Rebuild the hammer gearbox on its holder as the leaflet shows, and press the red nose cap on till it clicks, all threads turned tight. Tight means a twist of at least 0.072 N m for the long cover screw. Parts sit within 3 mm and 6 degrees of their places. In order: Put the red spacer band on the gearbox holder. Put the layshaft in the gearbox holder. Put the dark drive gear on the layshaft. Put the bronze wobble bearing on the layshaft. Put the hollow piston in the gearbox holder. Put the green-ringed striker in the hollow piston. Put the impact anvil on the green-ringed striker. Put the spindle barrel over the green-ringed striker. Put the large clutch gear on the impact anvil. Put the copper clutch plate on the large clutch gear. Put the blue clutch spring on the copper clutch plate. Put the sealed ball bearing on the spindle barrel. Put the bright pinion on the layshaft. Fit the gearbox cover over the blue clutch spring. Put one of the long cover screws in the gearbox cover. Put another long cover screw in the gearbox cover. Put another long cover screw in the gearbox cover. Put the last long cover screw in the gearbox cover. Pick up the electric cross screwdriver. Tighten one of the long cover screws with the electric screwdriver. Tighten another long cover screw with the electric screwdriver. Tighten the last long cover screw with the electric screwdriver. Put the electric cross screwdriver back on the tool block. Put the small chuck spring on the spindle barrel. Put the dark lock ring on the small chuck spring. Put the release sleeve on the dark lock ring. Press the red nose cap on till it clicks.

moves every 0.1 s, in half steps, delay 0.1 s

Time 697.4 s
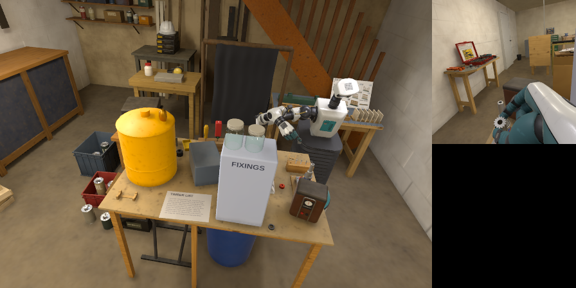C535 R633692544572563470486471405004t516534624i515561625m506545562r490543556l478542551e598719647

Re509474518
Re507476516
Re508478514
R503498501e510480513
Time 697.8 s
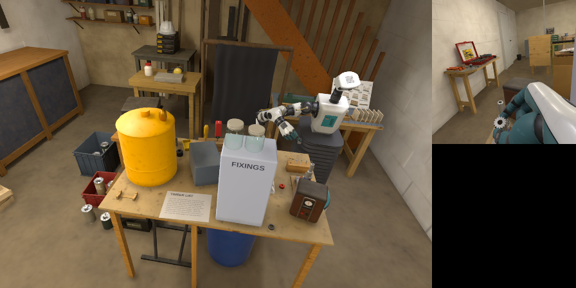C535 R633693544572563470486471405004t515534624i515561625m506545562r490543556l478542551e599713651

R503498501501500502500e511480510
Re512480512
Re513480511
Re513480511
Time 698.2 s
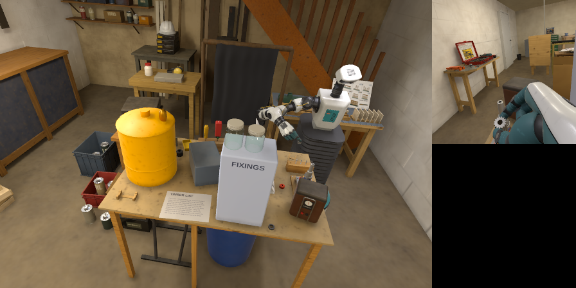C535 R633693544572563470486472405004t515534624i515561625m506545562r490543556l478542551e601709653

Re515482510
Re515482510
Re515482510
R504496502e515480510
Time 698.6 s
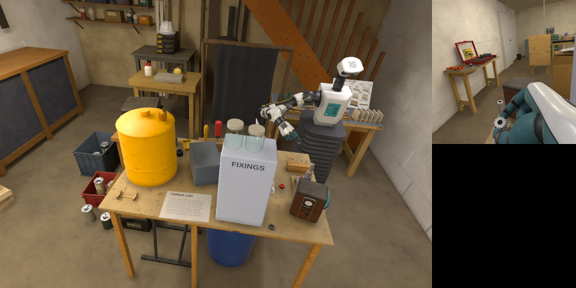C535 R633693544572563470486472405004t515534624i515561625m506545562r490543556l478542551e605706655

Re515480510
Re516480507
Re516480507
Re516480507
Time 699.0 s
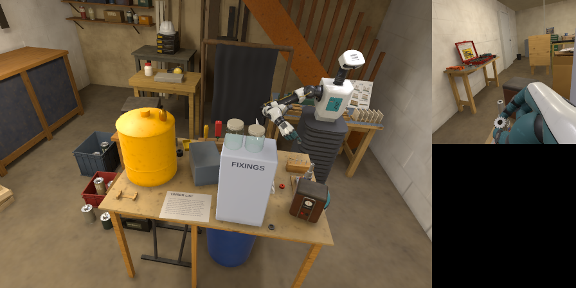C535 R633693545572563470486472405004t515534624i515561625m506545562r490543556l478542551e608702656

Re516480507
R503496501e515478505
Re516476507
Re517476506
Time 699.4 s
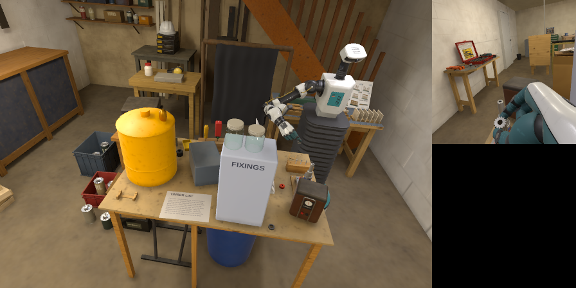C535 R633693545572563470486472405004t515534624i515561625m506545562r490543556l478542551e612698657

R503496501e516476507
Re515476505
Re515476505
R503496501e512478504
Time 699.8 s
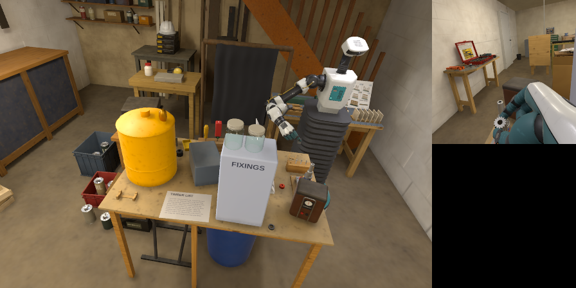C535 R633692544572563470486472405004t515534624i515561625m506545562r490543556l478542551e616694657

Re509480504
Re507484503
Re505484504
Re504486502
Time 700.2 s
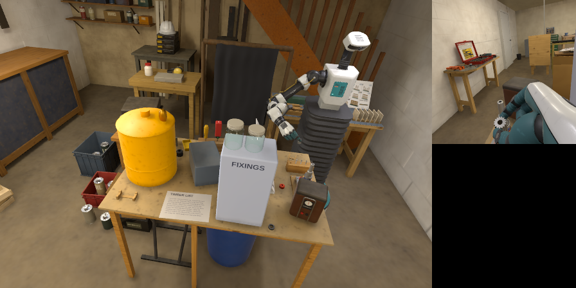C535 R633692544572563470486472405004t515534624i515561625m506545562r490543556l478542551e619690658

R503494501
R503494501e501488502
hold
R503492501498500501500
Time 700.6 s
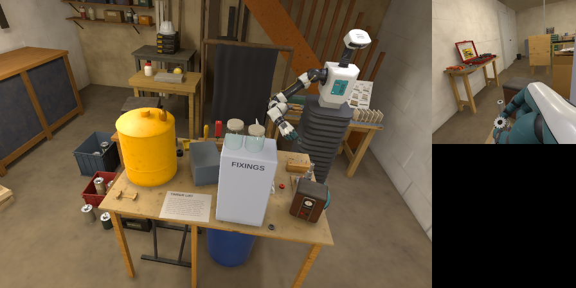C535 R633693545572563470486472405004t515534624i515561625m506545562r490543556l478542551e620689658

hold
hold
hold
B500501501
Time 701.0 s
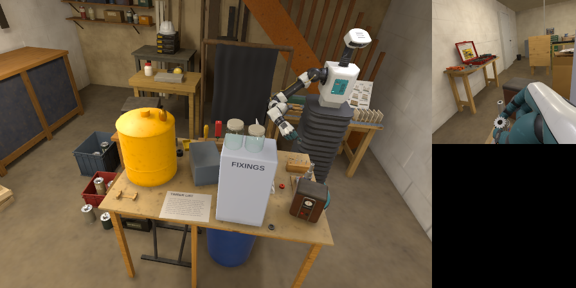C535 R633692544571563470486471405004t515534624i515561625m506545562r490543556l478542551e620688658

B502508510
B505521526
B508535543
B510545556
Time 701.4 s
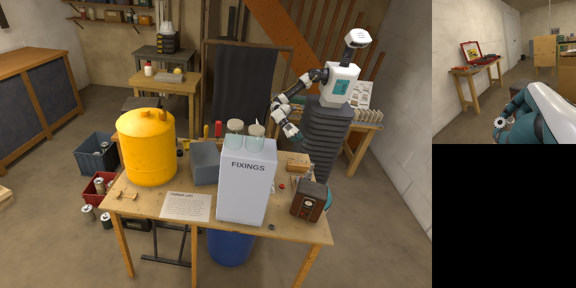C535 R643692538573563473490471405004t515534624i515561625m506545562r490543556l478542551e624688653

B511550561
B511549560
B510541551
B507529536
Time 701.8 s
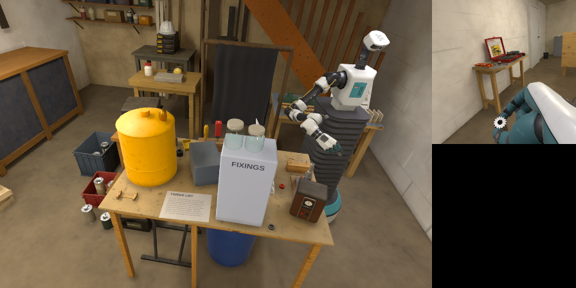C535 R689692516576564487508471405004t515534624i515561625m506545562r490543556l478542551e646689627

Rt500512496 B503514518
hold
hold
hold
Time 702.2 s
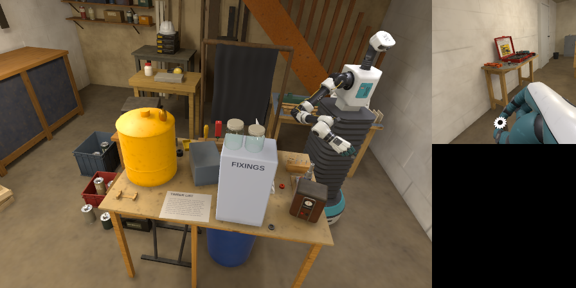C535 R699692513577563491512471405004t514534624i515561625m506545562r490543556l478542551e655687619

hold
hold
hold
Rt502512496
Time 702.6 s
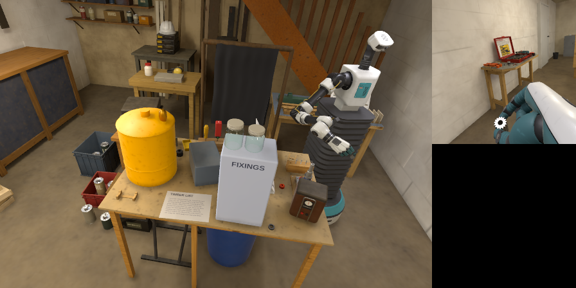C535 R699692513577563491512471405004t514534624i515561625m506545562r490543556l478542551e656688618

hold
hold
hold
R493502504500510500500
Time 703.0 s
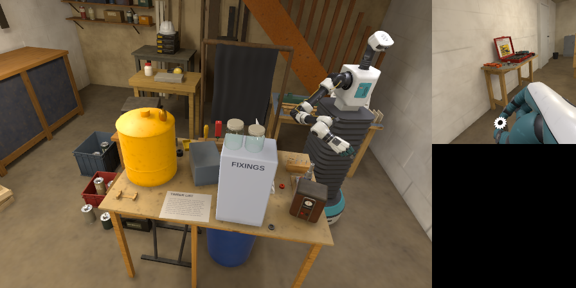C535 R699692513577563490512471405004t514534624i515561625m506545562r490543556l478542551e655688619

R484506507503520501500
R471512515504528500500
R465516516504534500500t503513496
R461518516504538500500
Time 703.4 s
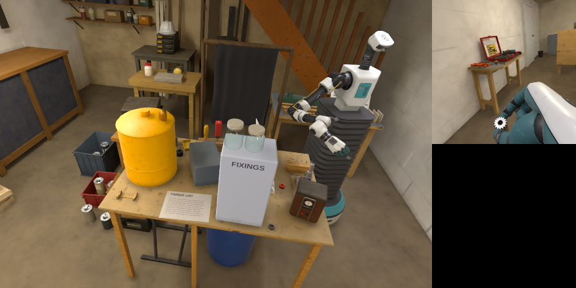C535 R694695514575564480497473404004t514534624i515561625m506545562r490543556l478542551e652687624

R463516515504540500500
R465516516505538501500
R466518513505538501500
R466518513504538500500
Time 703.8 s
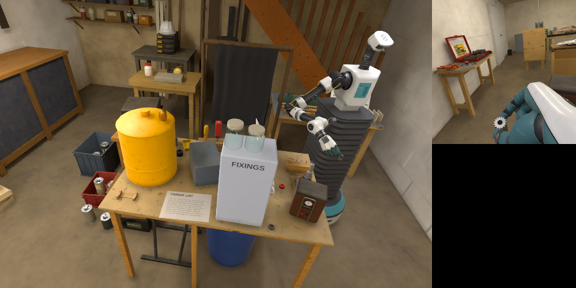C535 R685699516567565463471477407004t515534624i515561625m506545562r490543556l478542551e649686635

R464518514504540500500
R464518514504540500500
R463520513506540499500
R463520513506540499500
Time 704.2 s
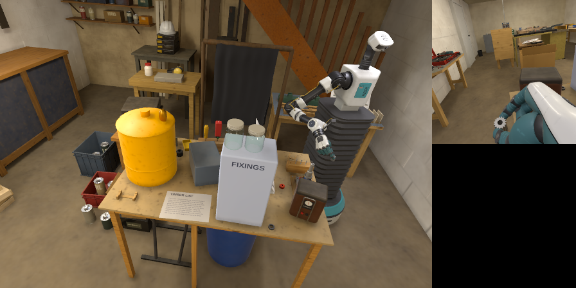C535 R677703519554566448446480418004t515534624i516561625m506545562r490543556l478542551e651689642

R462520511505540501500
R462520511505540501500
R465520512507540500500
R465518512507540500500
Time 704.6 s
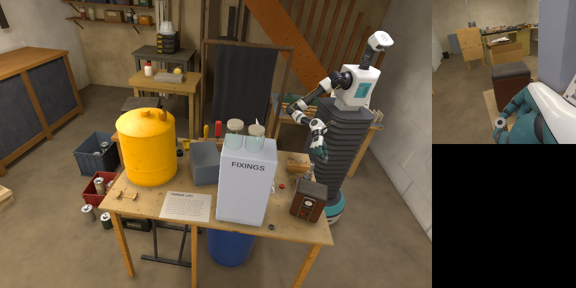C535 R668708521538568438425483436004t515534624i515561625m506545562r490543556l478542551e656695645

R464518510505540501500
R464520510504540500500
R464520510504538500500
R464518510507538500500
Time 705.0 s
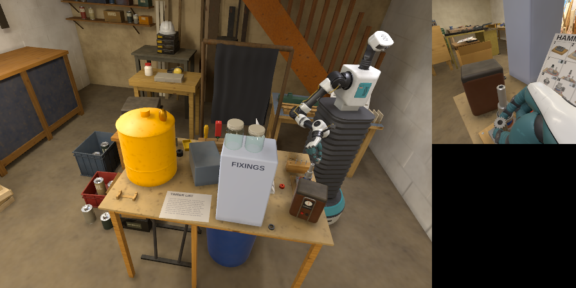C535 R659712523520571432410486458004t515534624i515561625m506545562r490543556l478542551e664701644

R466518509507540500500
R468520505504538500500
R470524497502536499500
R478526483498532497500
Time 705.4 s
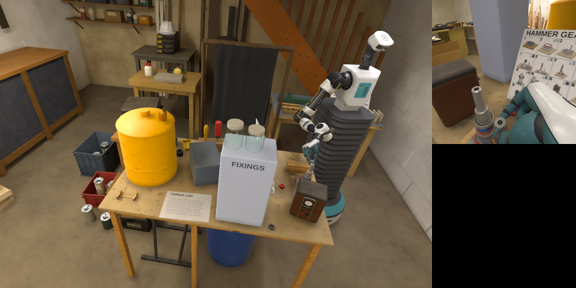C535 R651717524502573432402487484004t515534624i515561625m506545562r490543556l478542551e673706640

R486530473496526493500
R495530468493520492500
R497524472493516492500
R499514482
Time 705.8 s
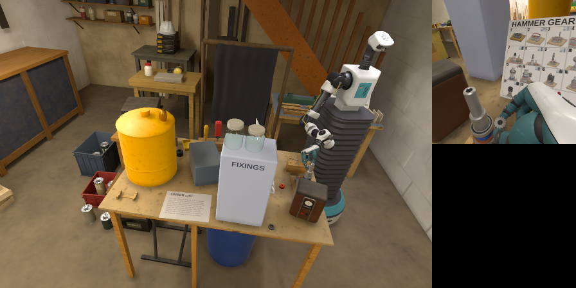C535 R648724518493571430400492502004t515534624i515561625m506545562r490543556l478542551e681710631

R501502495
hold
hold
hold
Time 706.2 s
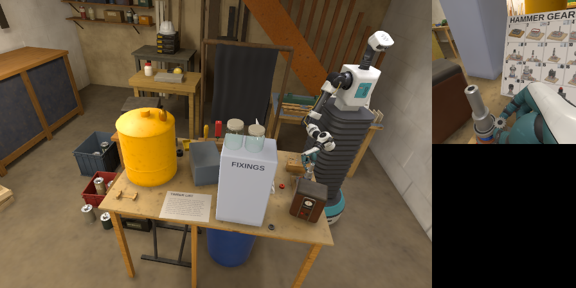C535 R647725517492571430400493504004t515534624i515561625m506545562r490543556l478542551e684710628

R499498503498502497500
R497498502498502492500
R495500503498500492500
R495500503496500493500
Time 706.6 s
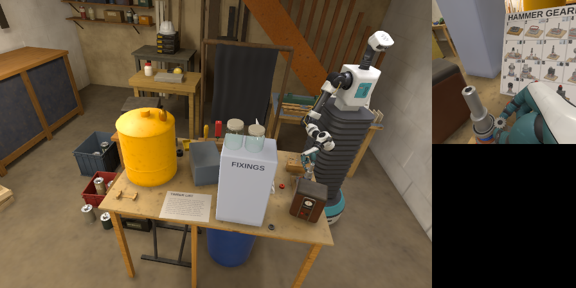C535 R647725517494570429400497505004t515534624i515561625m506545562r490543556l478542551e683710628

R499502503498508497500
R503502501501516497500
R506502499502518499500
R506502499500518500500
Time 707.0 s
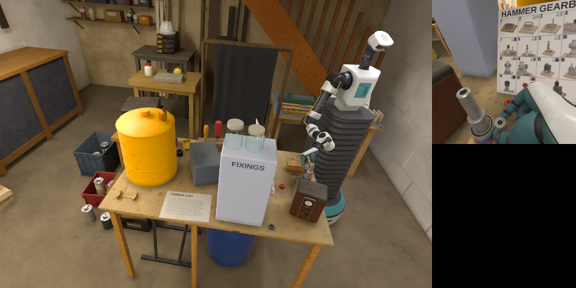C535 R646726517491570429401500512004t515534624i515561625m506545562r490543556l478542551e683710627

R504500500500520500500
R505502501502520499500
R504500500503520501500
R504500500501520502500
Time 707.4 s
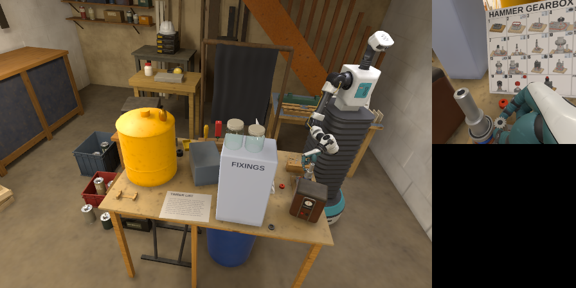C535 R647727517482570431403500525004t515534624i515561625m506545562r490543556l478542551e689710623

R504500500500518500500
R505502501500518500500
hold
R503498501
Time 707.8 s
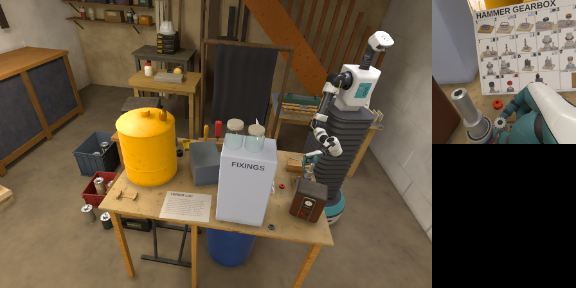C535 R647728517473570435407499538004t515534624i515561625m506545562r490543556l478542551e694710617

hold
hold
R503510501
R504524500
R505530501
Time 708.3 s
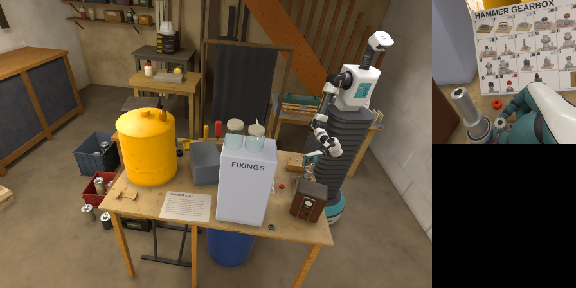C535 R647729517473570434408499538004t515534624i515561625m506545562r490543556l478542551e694710617

R504526502
R501516502
hold
hold
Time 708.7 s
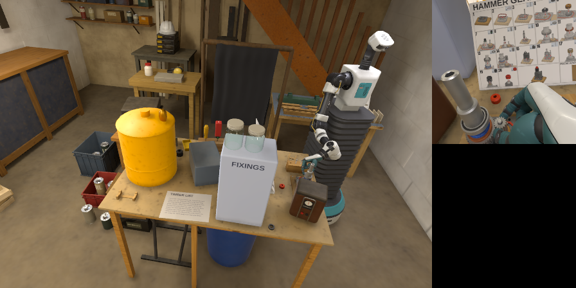C535 R647735517473570435408499538004t515534624i516561625m506545562r490543556l478542551e696711617

hold
hold
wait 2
R502496499
hold
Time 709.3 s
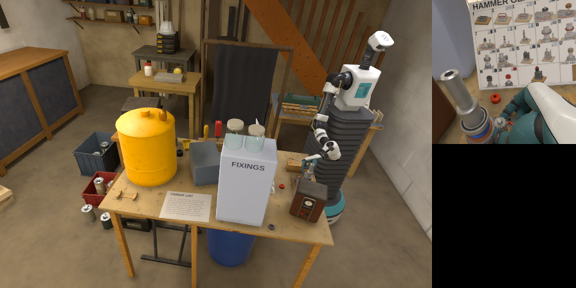C535 R647735517473570435408499538004t515534624i516561625m506545562r490543556l478542551e695711617

hold
hold
Rt501506498i501493498
Rt501500500i500499500
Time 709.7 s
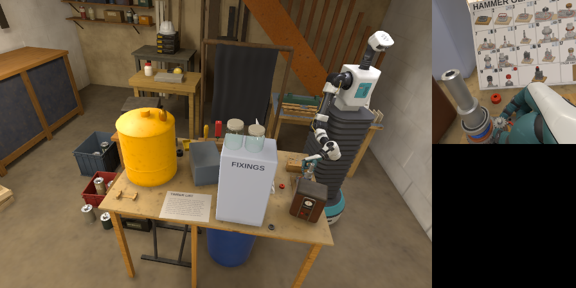C535 R647735517473570435408499538004t515534624i515561625m506545562r490543556l478542551e696710617

Rt500498500i500502500
Rt500496500i500504500
Rt500493500i500506500m500500502r500499502l500499501
Rm500497504r500497503l500499504
Rm500500505r500498506l500499503
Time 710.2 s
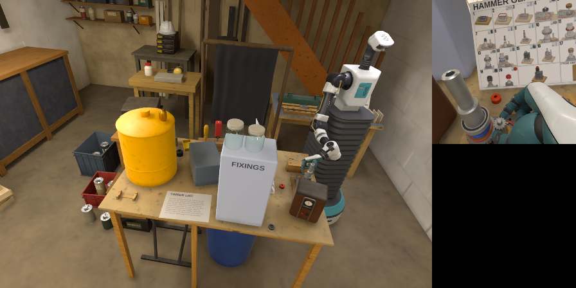C535 R647735517473570435408499538011t515529624i516565625m506545563r490543556l478541551e696710617

Rm500499507r500499504l501499505
R501484502l500500503
R501462502m500500502r500500502l500500503
R501438502m500500502r500500502
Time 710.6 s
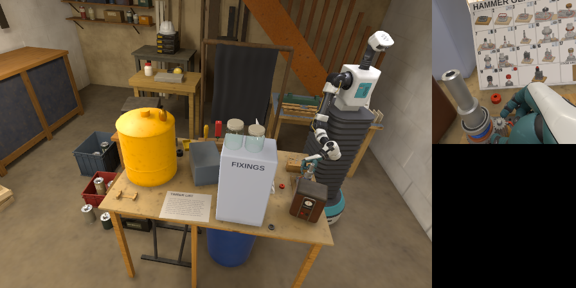C535 R647735517473570435408499538015t515525624i515568625m506543570r490541561l478540557e695710617

R503422501m500500502r500500502
R503416501r500500502l501500501
R503414501m500500502r500500502
R501414502r500500502
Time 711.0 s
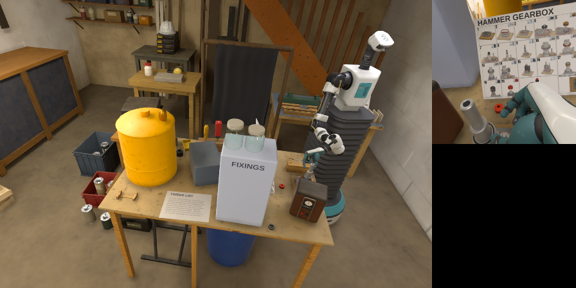C535 R647720517473570434407499538015t515525624i515568625m506543572r490540564l478540558e694709615

R501412502m500501502l500499501
R497408499502500499500
R488400496503500498500
R479394492506498499500
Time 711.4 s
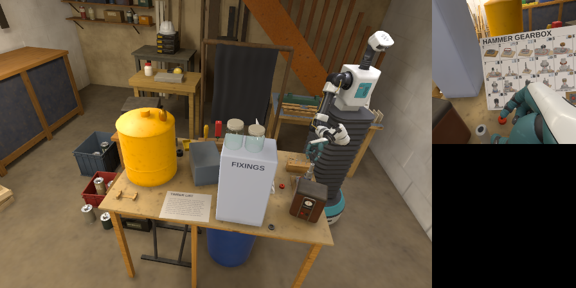C535 R647703517473571435407500538016t515525624i515568625m506544574r490540566l478539559e691706609

R473390490508496498500
R473390490508496498500
R473392490508496498500
R473390490509496499500
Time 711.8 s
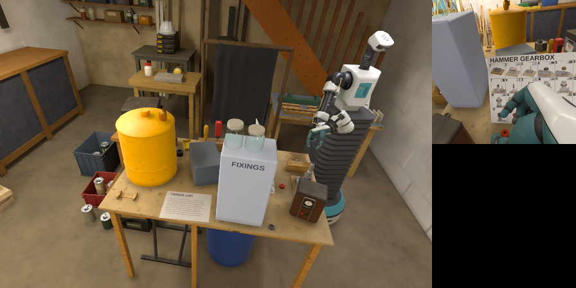C535 R642681515476574438407499536016t515525624i515568625m506544574r490540566l478539560e685696597

R472388491509496499500
R474390492506496499500
R473390490506496499500
R472390491508496498500
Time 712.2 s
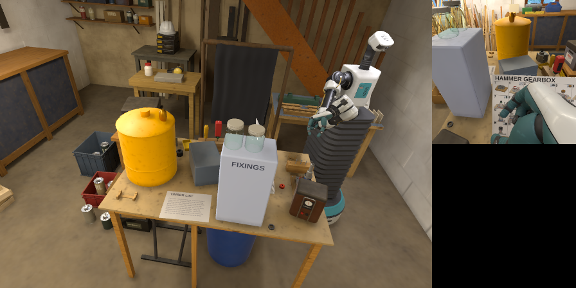C535 R635659512479578442406499533016t515525624i515568625m506544574r490540566l478539560e681682584

R472390491508496498500
R474390492506496499500
R474392492506496499500
R477402493506498499500
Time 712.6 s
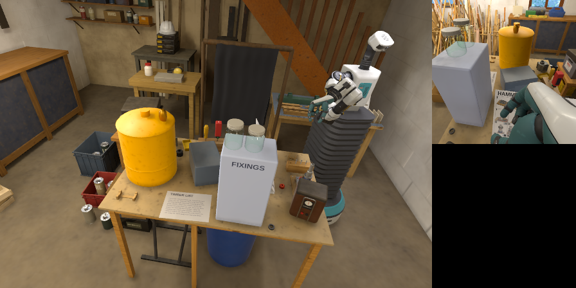C535 R629637510482582446405499530016t515525624i515568625m506544574r490540566l478539560e680662573

R484422496504498500500
R490448499503498501500
R496474500
hold
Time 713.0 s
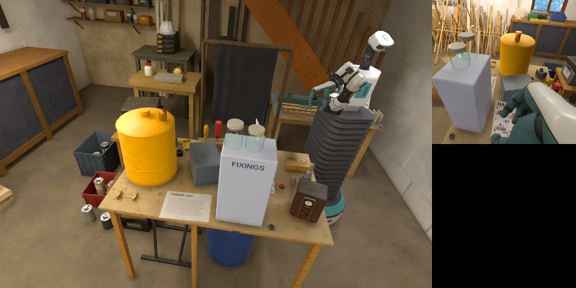C535 R625621508484584449404499528016t515525624i515568625m506544574r490540566l478539560e682645568

hold
hold
hold
hold
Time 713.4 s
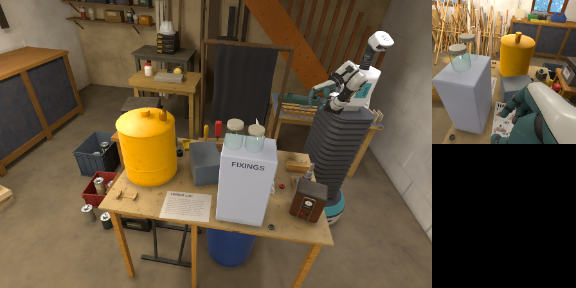C535 R625621508484584449404498528016t515525624i515568625m506544574r490540566l478539560e682644568

R505496504
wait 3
Rt500499501i500502501m500500501
Rt500491502i501511502m499501511
Rt500478502i503523502m498513534
Rt500469499i503527499m499543546
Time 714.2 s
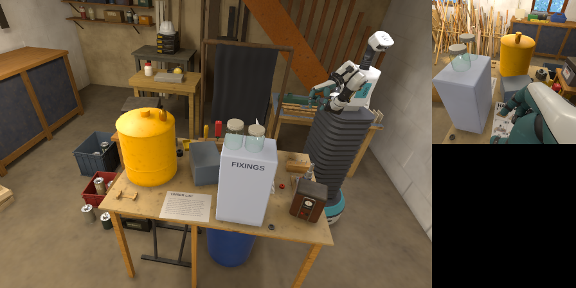C535 R625621508484584449404498528025t515520626i516576627m506544582r490540566l478539560e682644568

Rt500472497i506524497m499557537
Ri506515497m502543516
Rm502524502
Rm501510499
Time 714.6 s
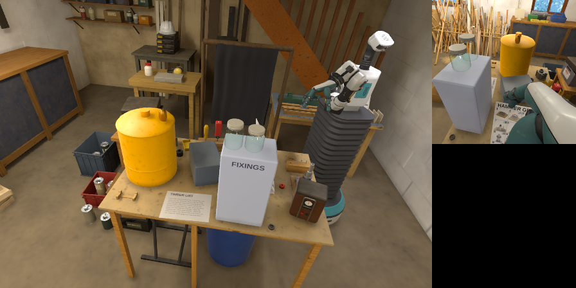C535 R625621508484584449404498528096t515489623i523605625m505599626r490540566l478539560e682644568

hold
hold
hold
B504501499
B509501497
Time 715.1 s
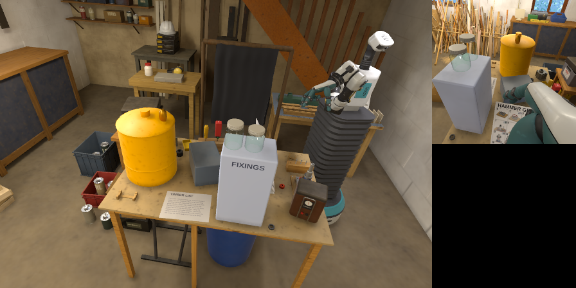C535 R625621508484584449404498528096t515488623i524605625m506606625r490540566l478539560e682644568

R504496500 B514502494
B519502492
B524503490
B529503489
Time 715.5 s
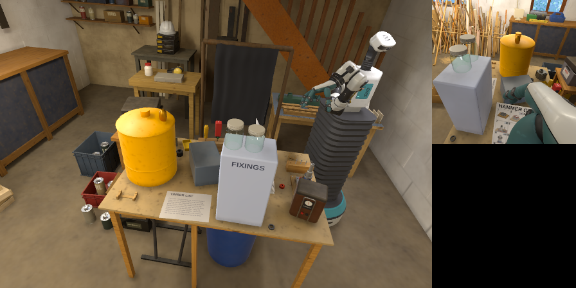C535 R624620506483584449404498529096t515488623i524605625m506606625r490540566l478539560e682644563

B533504488
B537504486
B539505484
B542505483
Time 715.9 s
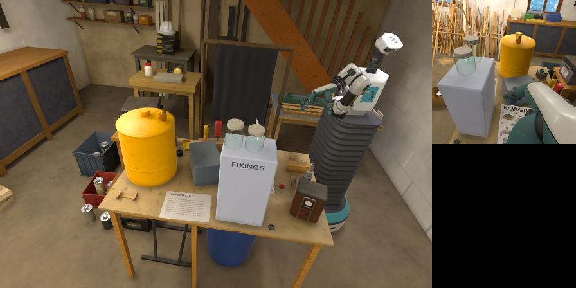C535 R621620497481584450406498533096t515488623i524605625m506606625r490540566l478539560e681644553

B545505482
B546505482
B547505482
B548505482
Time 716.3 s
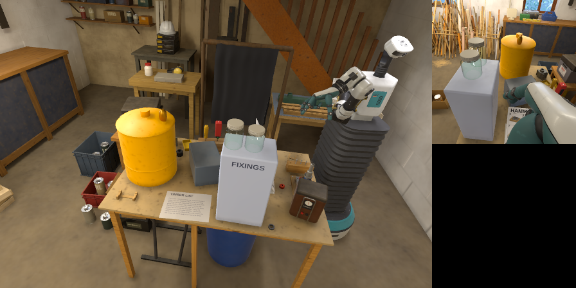C535 R616621485478584451408498538096t515488623i524605625m506606625r490540566l478539560e679644538

B548505481
B547505481
B546505482
B545505483
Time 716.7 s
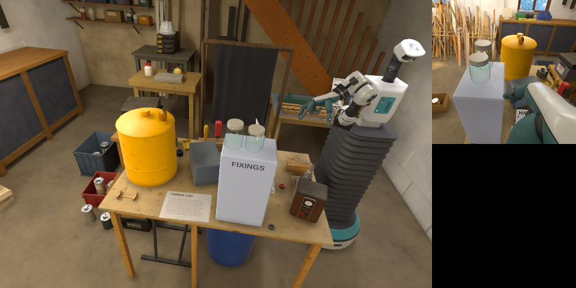C535 R611621472475584452410498543096t515488623i524605625m506606625r490540566l478539560e676644522

B543505483
B540505484
B536504486
B533504487
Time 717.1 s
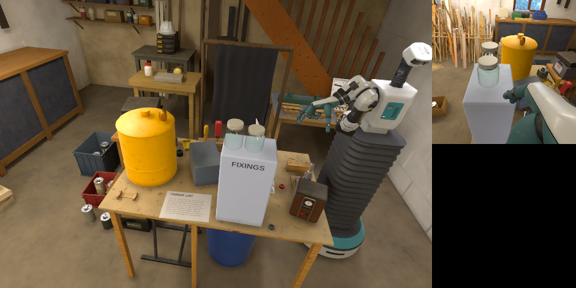C535 R605621462473584454412498548096t515488623i524605625m506606625r490540566l478539560e673644508

B529504489
B524503490
B519502492
B514502494
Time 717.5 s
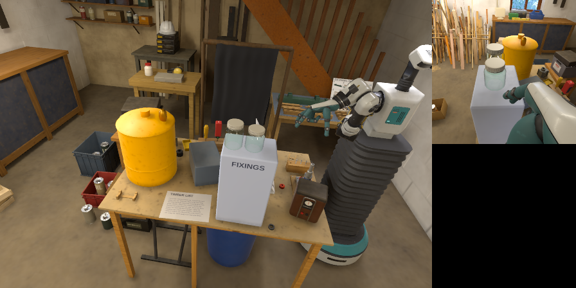C535 R601621454472584454414498551096t515488623i524605625m506606625r490540566l478539560e670645499

B509501497
B504500499
B502500499
B503502497
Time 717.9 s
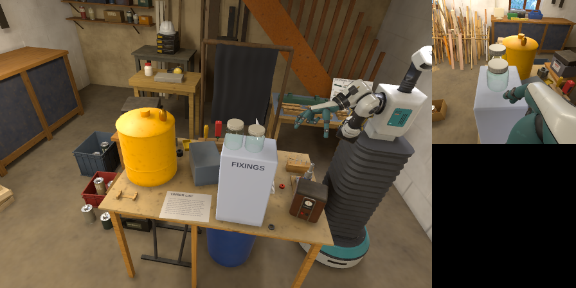C535 R599621452471584455414498552096t515488623i524605625m506606625r490540566l478539560e669645495

B507503496
B510504494
B513505492
B516506490
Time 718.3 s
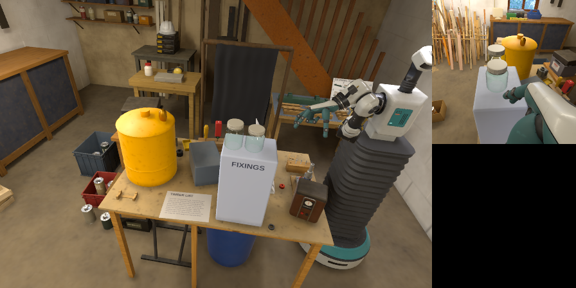C535 R599620452470584455415498553096t515488623i524605625m506606625r490540566l478539560e670644493

B519507488
B522508486
B524509485
B526510484
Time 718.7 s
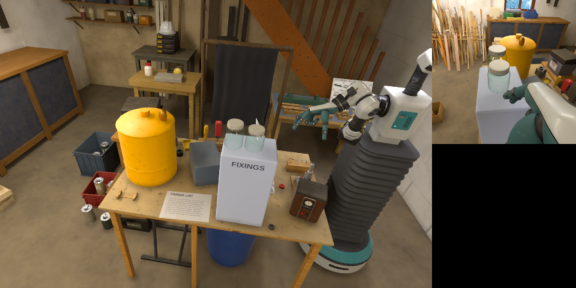C535 R596621449469584456417498556096t515488623i524605625m506606625r490540566l478539560e669644488

B530511482
B533512480
B534513479
B536514477
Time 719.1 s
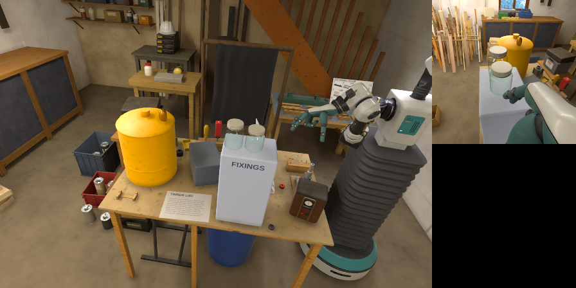C535 R593620445467584458420498560096t515488623i524605625m506606625r490540566l478539560e667644480

B538515476
B541515475
B543515474
B544516473
